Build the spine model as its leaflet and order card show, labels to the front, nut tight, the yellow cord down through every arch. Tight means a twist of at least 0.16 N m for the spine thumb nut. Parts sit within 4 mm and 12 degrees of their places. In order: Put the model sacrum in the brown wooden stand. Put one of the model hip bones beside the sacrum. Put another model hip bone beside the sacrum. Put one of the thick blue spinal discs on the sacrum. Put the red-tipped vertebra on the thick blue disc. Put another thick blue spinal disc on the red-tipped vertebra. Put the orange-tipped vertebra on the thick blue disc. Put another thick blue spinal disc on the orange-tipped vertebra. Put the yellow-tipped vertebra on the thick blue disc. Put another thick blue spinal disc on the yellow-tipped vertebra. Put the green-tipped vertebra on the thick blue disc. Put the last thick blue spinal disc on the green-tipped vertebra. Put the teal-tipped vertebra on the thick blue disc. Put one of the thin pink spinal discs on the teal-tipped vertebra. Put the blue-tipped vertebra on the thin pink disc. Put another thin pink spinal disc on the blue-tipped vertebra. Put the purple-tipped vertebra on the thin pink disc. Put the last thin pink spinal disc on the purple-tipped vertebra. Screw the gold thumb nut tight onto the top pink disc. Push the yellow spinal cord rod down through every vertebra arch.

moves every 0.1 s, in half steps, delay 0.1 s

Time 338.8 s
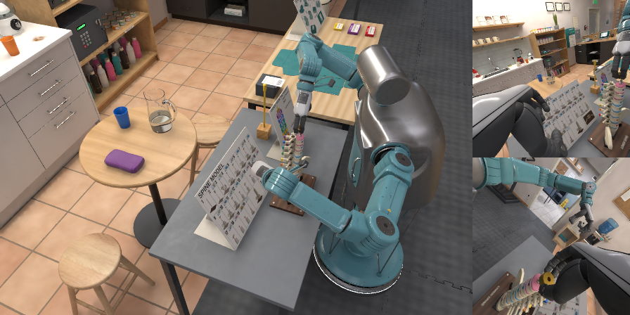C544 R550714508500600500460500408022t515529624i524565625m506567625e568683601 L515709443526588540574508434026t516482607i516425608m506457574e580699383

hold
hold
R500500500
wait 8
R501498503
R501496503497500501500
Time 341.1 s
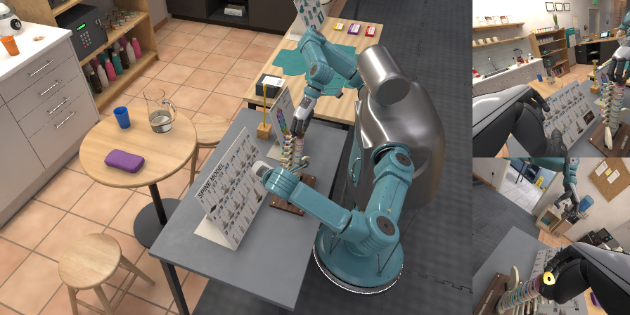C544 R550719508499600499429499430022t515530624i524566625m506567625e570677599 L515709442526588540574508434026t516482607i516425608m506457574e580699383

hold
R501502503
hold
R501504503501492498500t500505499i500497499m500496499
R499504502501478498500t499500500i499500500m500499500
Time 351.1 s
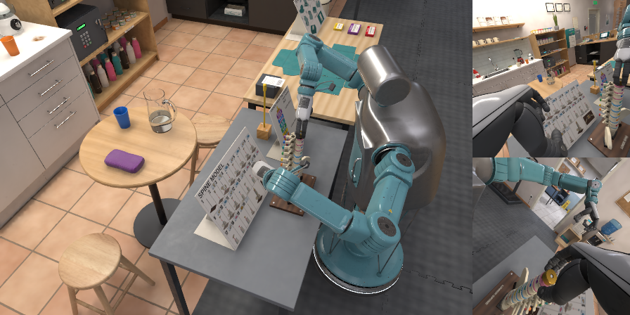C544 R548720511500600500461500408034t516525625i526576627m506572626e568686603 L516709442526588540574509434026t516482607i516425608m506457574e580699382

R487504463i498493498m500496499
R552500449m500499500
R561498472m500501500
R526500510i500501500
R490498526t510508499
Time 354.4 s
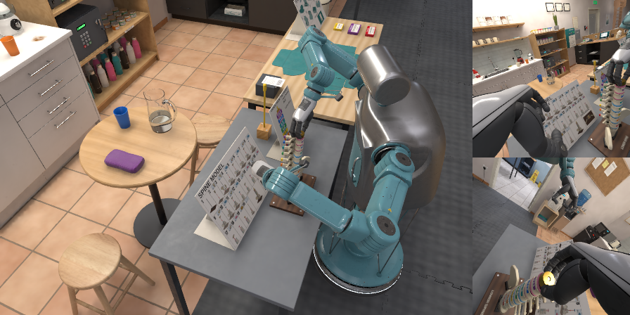C544 R550720508500600500426500433021t512530624i525565625m507566625e570675598 L516709443526588540574508434026t516482607i516425608m506457574e580699382

R500500500500492500500t499499500
R497500501500492500500t500498500i500502500m501502500
R500500500500492500500t500498500i500502500m500502500
R500500500500494500500t500496500i500504500m500504500
Rt502494500i499506500m500504500
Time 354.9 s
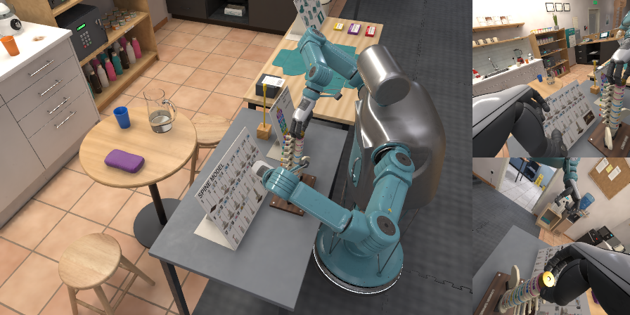C544 R550720508500600500430500429026t511527624i525567625m507569625e569677599 L516709443526588540574508434026t516482607i516425608m506457574e580699382

Rt503495500i499504500
Rt503498500
hold
hold
Rt501500501e491516500
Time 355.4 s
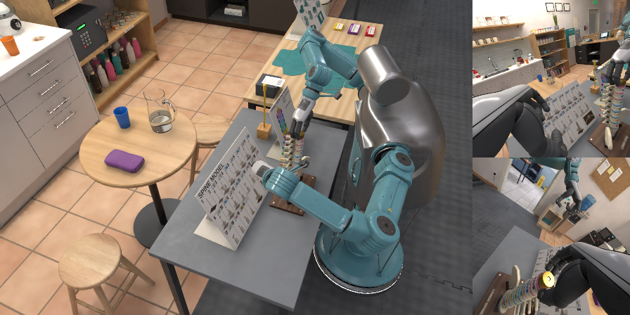C544 R550720508500600500431500428036t514522624i524572625m507573625e569677599 L516709443526588540574508434026t516482607i516425608m506457574e580699382

Ri500500501e476544494
Rt501500500e470556492
Re472560489
R500500500e474560485
Re478554483
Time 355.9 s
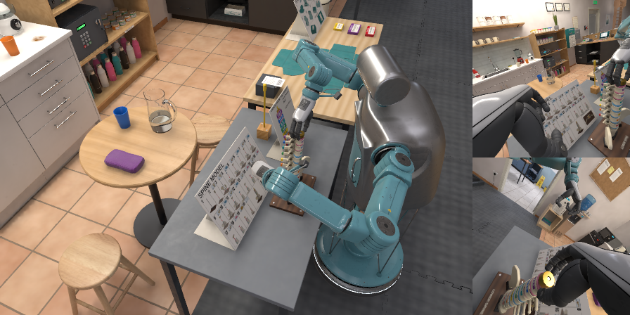C544 R550720508500600500431500428036t515522624i524572626m507573625e564687597 L515709443526588540574508434026t516482607i516425608m506457574e580699382

hold
hold
hold
hold
R500496500500492500500
R500490500500484500500
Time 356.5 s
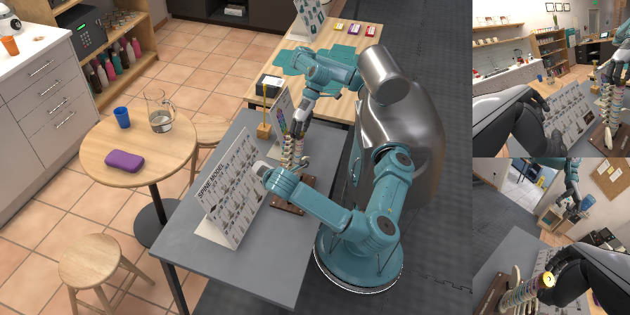C544 R550720508500600500431500428036t515522624i524572626m507573625e561694595 L516709443526588540574508434026t516482607i516425608m506457574e580699382

R497480501500474500500
R496470503500466500500
R492460507498470499500
R488460509499482497500
R492474507501492498500e492514489
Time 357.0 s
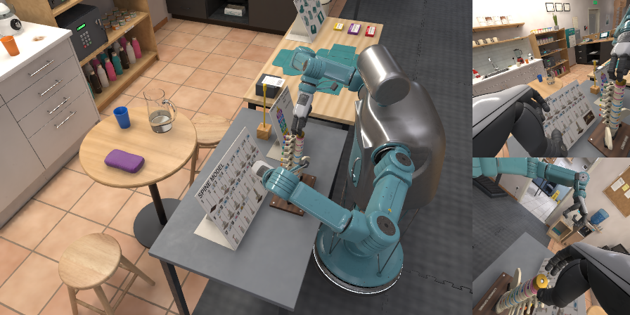C544 R549714508500600500449500414036t515522624i524572626m507573625e561695596 L515709443526588540574508434026t516482607i516425608m506457574e580699382

Re484536475
R500500500500500500500e482550471
R499498506498502499500t500502500i500498500m500498500e485546473
R492484535494510490500t500504499i500496499e499530506
R485468567488522480500t500501500i500498500e515514543
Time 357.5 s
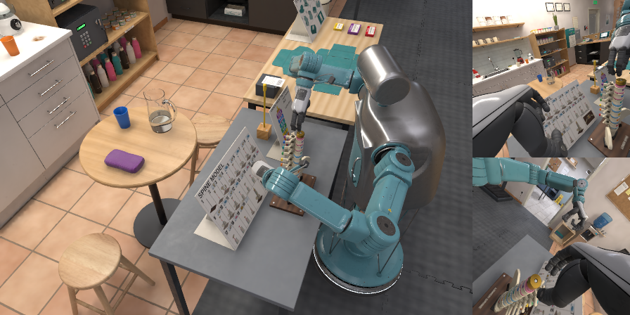C544 R548710510502600499452500412035t515522624i524572626m507572625e558704591 L515709443526588540574508434026t516482607i516425608m506457574e580699382

R483460600479532472500
R485464620475538467500i500501500
R487472630469542465500
R490480632466544467500
R496490633464544471500
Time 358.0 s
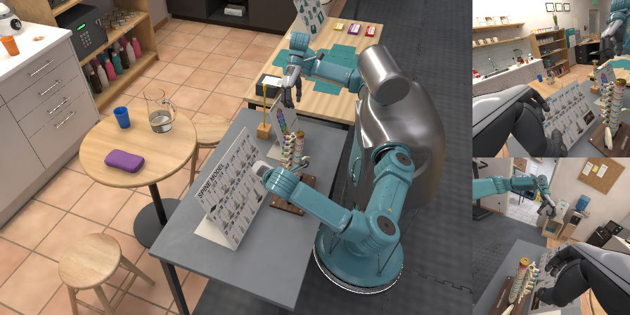C544 R545701535523594476428499430033t515523624i524570625m507571625e567710610 L515709443526588540574508434026t516482607i516425608m506457574e580699382

R501500633462544474500
R503512634461544476500
R505522631459544479500e627556571
R502530616460540485500e626554552
R496536601465536489500
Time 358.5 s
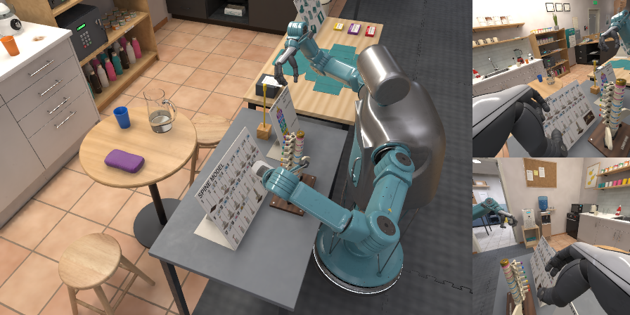C544 R545702569524571434406499465033t515523624i524570625m507571625e596724634 L515709443526588540574508434026t516482607i516425608m506457574e580699382

R490542591467534493500e598546518
R487548584466532495500e567568494
R482554582465532497500e550580480
R476564588462534499500e545586468
R471576594458538502500e542592454
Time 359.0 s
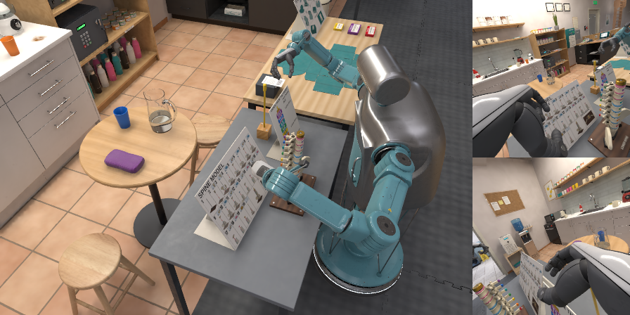C544 R541711593502544410400499497033t515523624i524570625m507571625e619740637 L515709443526588540574508434026t516482607i516425608m506457574e580699382

R465582591459540504500e531592444
R465582579460540505500
R468572558467534507500
R469556535476526507500
R474536513483516506500
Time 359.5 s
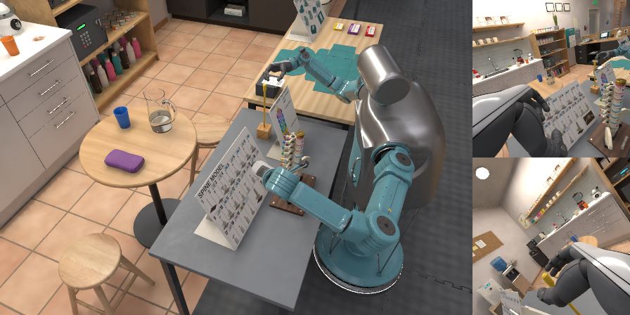C544 R532729614469509405405499531033t515523624i524570625m507571625e627761623 L515709443526588540574508434026t516482607i516425608m506457574e580699382

R483520497491508504500
R491508492497504501500
R495502493
hold
hold
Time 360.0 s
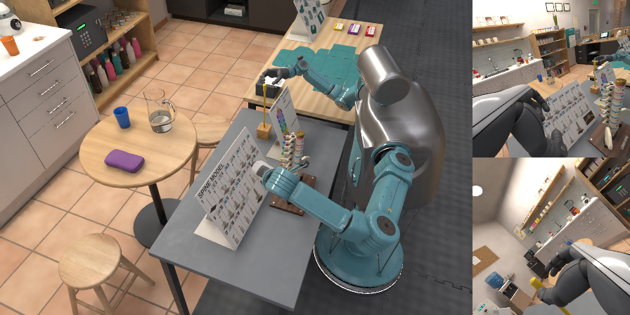C544 R528734615461501408408500539033t515523624i524570625m507571625e626766618 L516709443526588540574508434026t516482607i516425608m506457574e580699382

R498500499
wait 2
R496502491497500501500
R487502479494500499500
R480502466
R480500459497502501500i500499500m500499500
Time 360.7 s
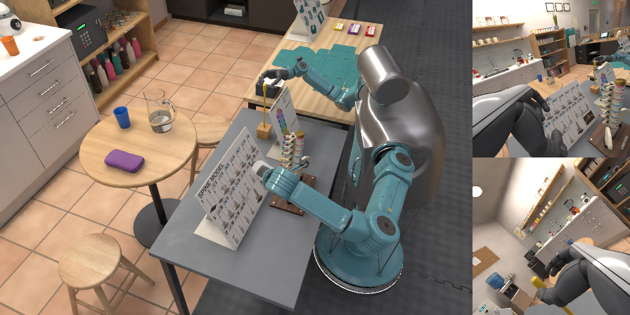C544 R526734613461499408408501539033t515523624i524570625m507571625e625767617 L516709443526588540574508434026t516482607i516425608m506457574e580699382

R485500466t500504500i500495500m500495500
R490500481
R495500493t500504500i500495500m500495500
R499500497t500504500i500495500m500495500
Ri500495500m500495500
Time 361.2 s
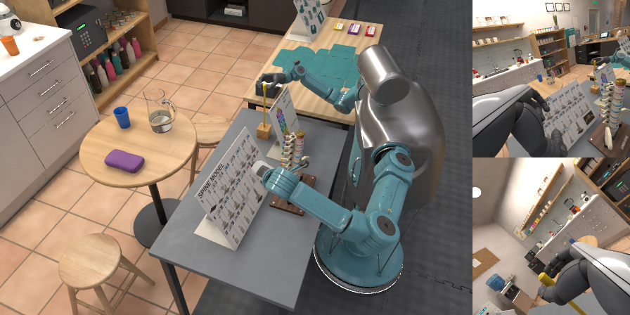C544 R523734606460498408408501540024t515527624i524565625m507566625e624769615 L515709443526588540574508434026t516482607i516425608m506457574e580699382

Rt500503500i500495500m500495500
Rt500504500i500495500m500495500
Ri500495500m500495500
Rt499500500i500499500m500499500
Rt500504499i499498499m499498499
